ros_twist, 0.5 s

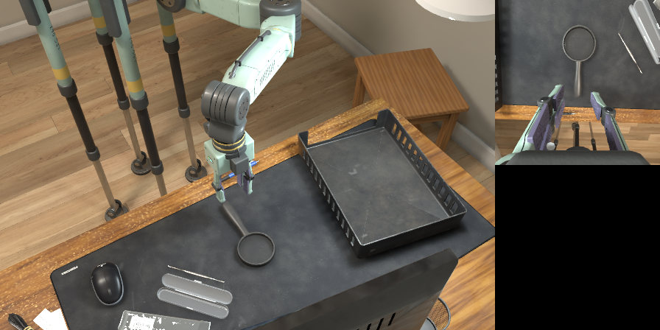R 515 -528 124, -1 1 -100, -68 -73 0, 46. Camera 736 -1153 972, -19 62 -76, 97 25 -3

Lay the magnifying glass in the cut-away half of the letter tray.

twist: {linear: {x: 0.014, y: -0.012, z: -0.090}, angular: {x: 0.01, y: 0.00, z: -0.18}}
gripper: {position: 0.046}
